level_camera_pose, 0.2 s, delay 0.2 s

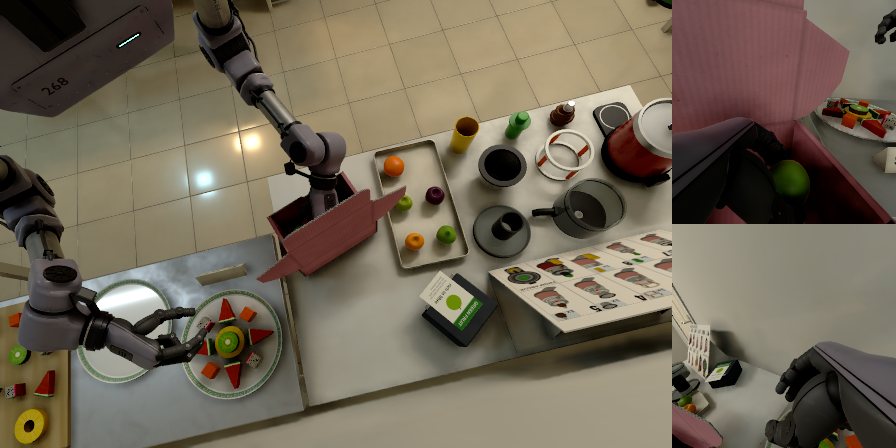R -337 691 30, 64 64 43, 56 0 -83, 31, tips 15 24 124, 22 69 125, 5 69 125, -11 40 66, -27 38 60. L -170 877 251, -56 77 -30, -45 2 89, 46, tips 15 -16 124, 23 -77 125, 5 -77 125, -12 -42 56, -28 -39 51. Base. Camera 938, -10 95 30, 99 10 0
R416673258564564543556500417031t500500500i500500500m500500500r500500500l500500500 L458719313444577470455502589046t500500500i500500500m500500500r500500500l500500500 B500500500

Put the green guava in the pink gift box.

Ri500500501r500500501 L458726313445577470455503589032t501488498i500505499m500506498l500500501
